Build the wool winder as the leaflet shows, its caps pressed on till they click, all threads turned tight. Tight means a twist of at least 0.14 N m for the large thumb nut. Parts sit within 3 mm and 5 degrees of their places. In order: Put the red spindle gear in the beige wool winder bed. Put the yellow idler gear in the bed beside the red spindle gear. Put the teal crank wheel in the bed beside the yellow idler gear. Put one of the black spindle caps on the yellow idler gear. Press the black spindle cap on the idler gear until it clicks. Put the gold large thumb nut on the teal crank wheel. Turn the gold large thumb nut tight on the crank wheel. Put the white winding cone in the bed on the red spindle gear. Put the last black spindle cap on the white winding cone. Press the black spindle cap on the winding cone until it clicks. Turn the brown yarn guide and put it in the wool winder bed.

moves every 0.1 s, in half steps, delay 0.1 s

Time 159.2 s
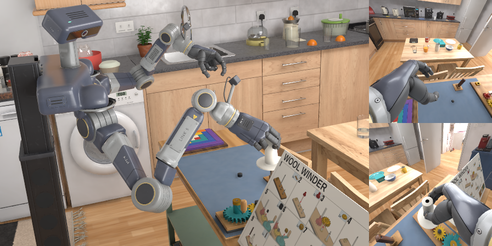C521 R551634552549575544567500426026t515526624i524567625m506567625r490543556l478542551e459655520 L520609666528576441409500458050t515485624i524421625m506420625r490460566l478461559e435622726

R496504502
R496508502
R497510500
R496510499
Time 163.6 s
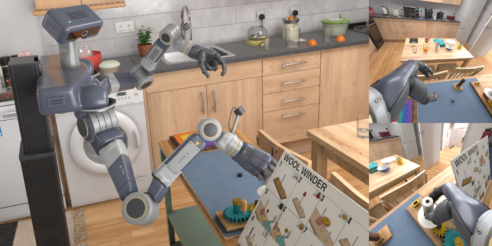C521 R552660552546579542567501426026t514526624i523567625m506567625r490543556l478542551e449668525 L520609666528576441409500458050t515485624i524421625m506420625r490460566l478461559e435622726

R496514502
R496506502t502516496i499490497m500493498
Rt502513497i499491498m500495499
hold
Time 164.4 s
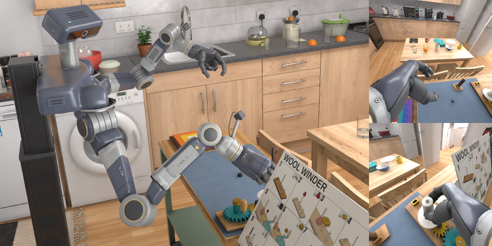C521 R552662552546579542567501426027t514525624i524568626m506567625r490543556l478542551e447670526 L520609666528576441409500458050t515485624i524421625m506420625r490460566l478461559e435622726

R496502502t500497500i500503500m500503500
Rt500496500i500504500m500504500
Rt500495500i500506500m500506500r500499502l500499501
Rt501496500m500505500r500498506l501497503
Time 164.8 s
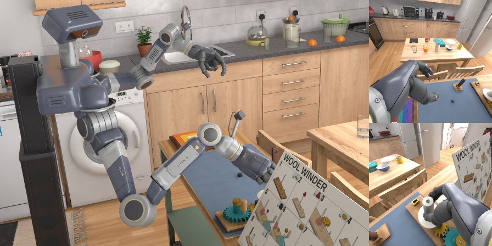C521 R552662553546579542567501426036t514521624i524572626m506572625r490542556l478542551e447670526 L520609666528576441409500458050t515485624i524421625m506420625r490460566l478461559e435622726

Rr500499504l500499504
Rr500499503l500499503
Rr500499505l500501504
R496492499l501499505
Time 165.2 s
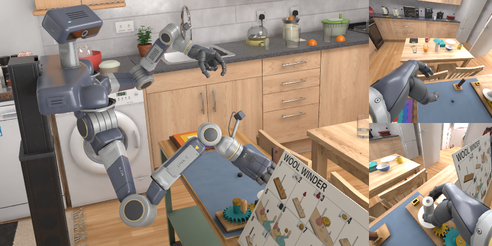C521 R552662553546579542567501426042t515519624i524575626m506575625r490541561l478540555e447670526 L520609666528576441409500458050t515485624i524421625m506420625r490460566l478461559e435622726

R494476501r500500504
R493452505
R494430511r500500501
R491416526497498503500e576430495
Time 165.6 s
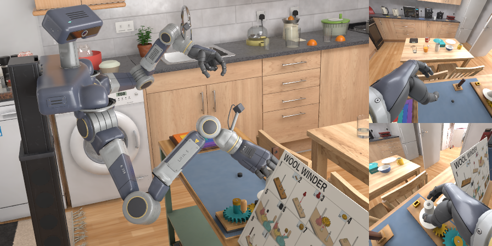C521 R552655553546579542567501426042t515519624i524575626m506575625r490540565l479539559e450668525 L520609666528576441409500458050t515485624i524421625m506420625r490460566l478461559e435622726

R485418547495494506500e583420503
R480440569491488511500e581428518
R477476590487484513500e574444535
R477508597483482514500e566462546
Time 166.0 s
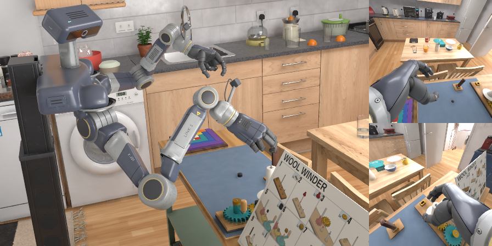C521 R549640565538583540571501430042t515519624i524575626m506576625r490540566l479539559e462654523 L520609666528576441409500458050t515485624i524421625m506420625r490460566l478461559e435622726

R476530595482480516500e556474551
R476544592480478518500e551482555
R477554587479478516500e545486558
R478558583477478515500e541488557
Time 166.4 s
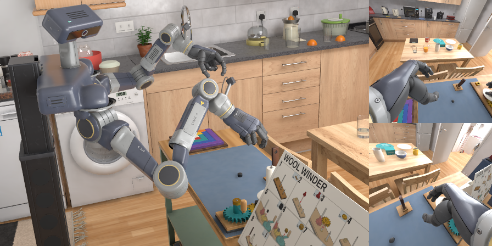C521 R543649588520593530582500443042t515519624i524575626m506576625r490540566l479539559e473649533 L520609666528576441409500458050t515485624i524421625m506420625r490460566l478461559e435622726

R481562580477478515500
R481566580476478514500
R479570579477478512500
R480572574478480511500
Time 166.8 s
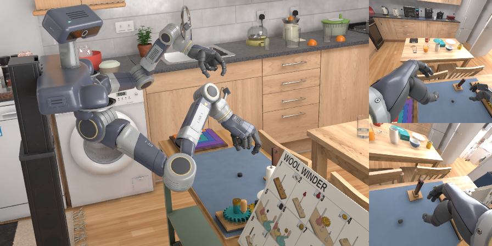C521 R539664605506599514591500458042t515519624i524575626m506576625r490540566l479539559e479649543 L520609666528576441409500458050t515485624i524421625m506420625r490460566l478461559e435622726

R480576572480482509500e524498569
R482568560484486507500e519498559
R485550540489490504500
R490532525494494501500
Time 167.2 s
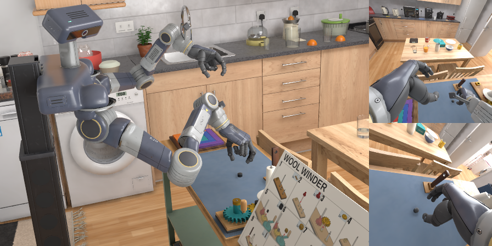C521 R536678618500600501595501468042t515519624i524575626m506576625r490540566l479539559e481650553 L520609666528576441409500458050t515485624i524421625m506420625r490460566l478461559e435622726

R493518512
R495510503
R496504499
R496500499499498502500
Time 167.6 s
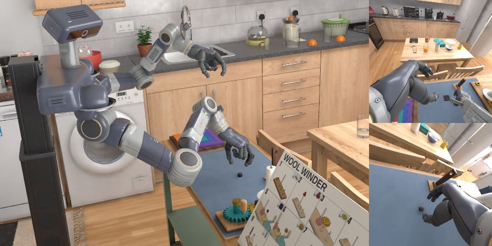C521 R535681619500600501595500468042t515519624i524575626m506576625r490540566l479539559e481651554 L520609666528576441409500458050t515485624i524421625m506420625r490460566l478461559e435622726

hold
R496500499500500500500
hold
R496504499t500504500i500494500m500496500
R496516499t500505500m500495500
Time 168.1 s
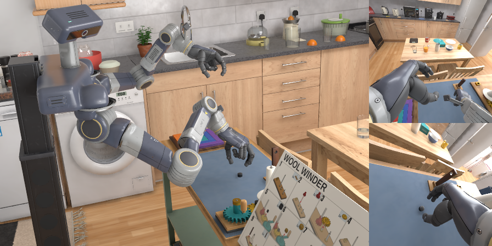C521 R535681619500600500595500469040t515519624i524574626m506575625r490540566l479539559e481651554 L520609666528576441409500458050t515485624i524421625m506420625r490460566l478461559e435622726

R497528497i500494500m500495500
R497536497t500504500i500493500m500495500
R496538499t500504500i500493500m500495500
R496534499i500493500m500495500
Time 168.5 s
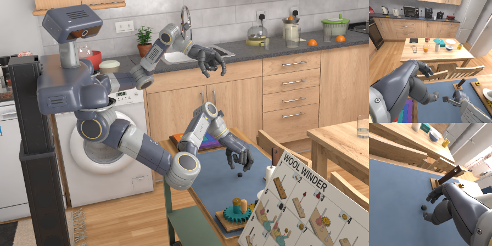C521 R535687619500600500595500469028t515524624i524566626m506569625r490540566l479539559e480654554 L520609666528576441409500458050t515485624i524421625m506420625r490460566l478461559e435622726

R496526499t500504500i500493499m500495500
R496516499t500504500i500493499m500495500e507494516
R496510499t500504500i500494500m500495500
Rt500504500i500496500m500495500
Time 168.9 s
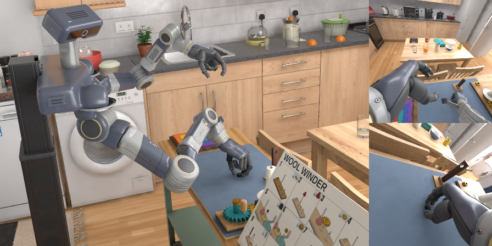C521 R535692619500600500595500469016t515529624i524558625m506562625r490540566l479539559e478656553 L520609666528576441409500458050t515485624i524421625m506420625r490460566l478461559e435622726

Rt500504500i500495500m500495500
Rt500502500i500495500m500495500
Rt500504499i499498499m500498499
Rt500508497i499498498m500497497r500501498l500500498
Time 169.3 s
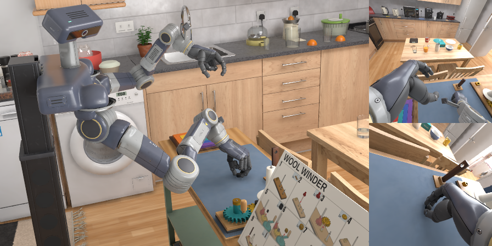C521 R535692619500600500595500469011t515530625i524553626m506558626r490540566l479539559e478656553 L520609666528576441409500458050t515485624i524421625m506420625r490460566l478461559e435622726

Rt501513496i499497498m500496497r500500497l501500497
Rt501510497i499497499m500496498
Rt500506498i499498499r500500497l501501497
R497502497t500506499r500500497
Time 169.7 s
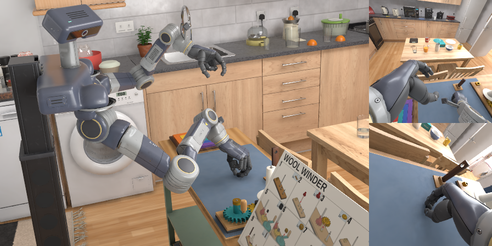C521 R535692619500600500595500469009t516533624i524553625m506559625r490540563l479539556e478656553 L520609666528576441409500458050t515485624i524421625m506420625r490460566l478461559e435622726

Rl500500498
R497504497r500500497l500500498
hold
hold
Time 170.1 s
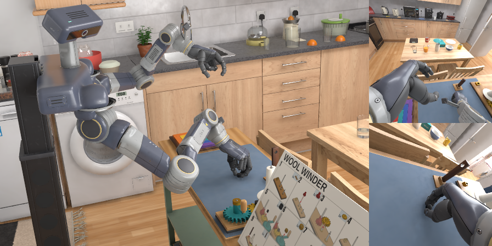C521 R535692619500600500595500469009t516532624i523554625m506559625r490540559l479540554e478656553 L520609666528576441409500458050t515485624i524421625m506420625r490460566l478461559e435622726

R498482490r500501498l500501498
R502460478
R508442455500502500500
R515432435500506500500r499501499l500501499e514464480
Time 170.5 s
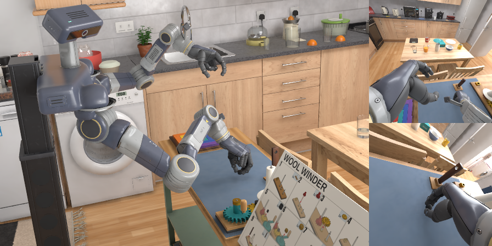C521 R536686616500600500595500469009t516532624i523554625m506559625r490541557l478541552e478655552 L520609666528576441409500458050t515485624i524421625m506420625r490460566l478461559e435622726

R518430422500506500500e512460473
R519432417500506500500e509464474
R520434416500508500500r500502499e508464475
R522436414500508500500e508462478
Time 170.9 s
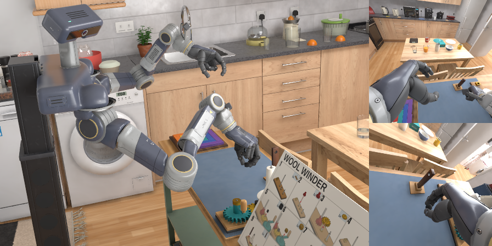C521 R542669596500600500593500463009t516532624i523554625m506559625r490542557l478542551e478647539 L520609666528576441409500458050t515485624i524421625m506420625r490460566l478461559e435622726

R520438413500508500500e507462479
R520442413500508500500
R521444411500508500500
R521446408499508502500
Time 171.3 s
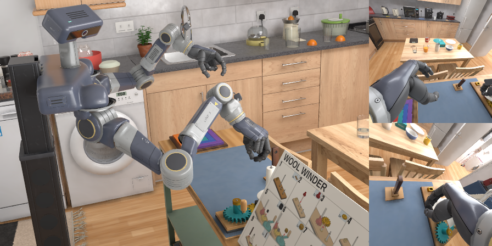C521 R547658579500600501591500458009t516532624i523554625m506559625r490543556l478542551e476642532 L520609666528576441409500458050t515485624i524421625m506420625r490460566l478461559e435622726

R522450407500506500500e508460491
R521458408500506500500e506464492
R515476425e507478501
R510496446500504500500t499507498e511488509
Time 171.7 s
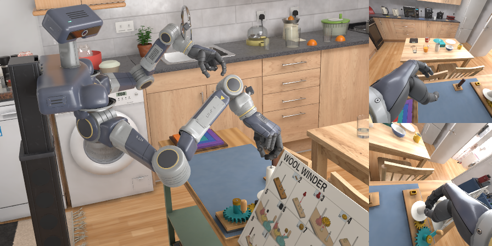C521 R552647559499600500589501454009t516532624i523554625m506559625r490543556l478542551e473635524 L520609666528576441409500458050t515485624i524421625m506420625r490460566l478461559e435622726

R504508473i500499500e514496517
R501510493e519496524
hold
R496502502
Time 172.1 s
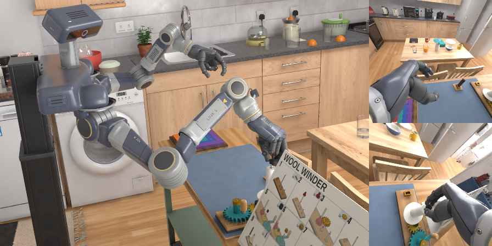C521 R554649554499600500588501453009t515532624i524554625m506559625r490543556l478542551e471635522 L520609666527576441409500458050t515485624i524421625m506420625r490460566l478461559e435622726

hold
hold
Ri499498499
Rt500507498m500495498
R495500503t500509497i499496499m500494497
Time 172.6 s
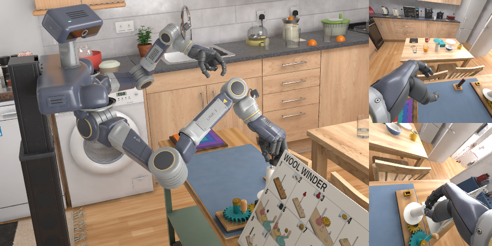C521 R554649554499600500588501453009t515532624i523554625m506559625r490543556l478542551e471635522 L520609666528576441409500458050t515485624i524421625m506420625r490460566l478461559e435622726

hold
hold
hold
R494504501t500508498i500499499m500494498
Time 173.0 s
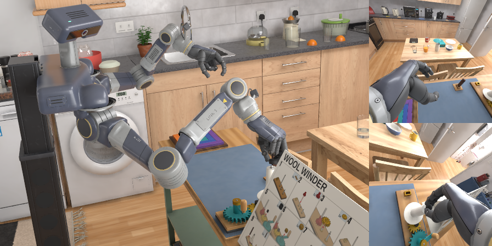C521 R554649554500600500588500453009t515532624i523553625m506559625r490543556l478542551e471635522 L520609666528576441409500458050t515485624i524421625m506420625r490460566l478461559e435622726

R493506502
R494506501
R494506501
R494508501
